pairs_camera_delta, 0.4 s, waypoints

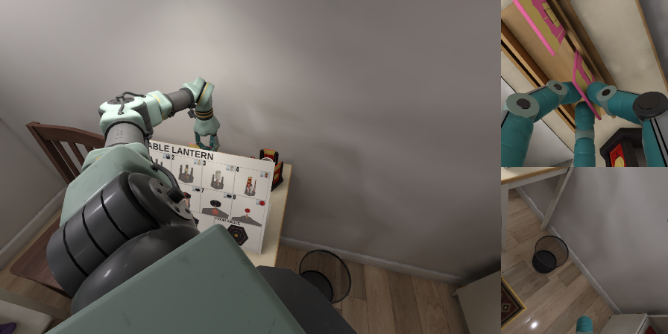R 442 253 171, -21 -25 95, 97 -20 16, 142, tips 0 -82 147, 71 41 147, -71 41 147. L -158 -76 898, 0 68 73, 24 -71 66, 7, tips 0 11 147, 9 -5 147, -11 -6 147. Base. Head 52 47. Camera 715, 0 -68 -73

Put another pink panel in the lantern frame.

R: position x=+0 y=+0 z=+0 rotation rx=+0.1 ry=+0.0 rz=+0.0 | L: position x=+0 y=-12 z=-12 grip=-7 thumb thumb_x=+0 thumb_y=-3 thumb_z=-1 index index_x=-4 index_y=+3 index_z=-2 middle middle_x=+9 middle_y=+5 middle_z=-2 | base forward=+0 left=+0 turn_left=+0.0
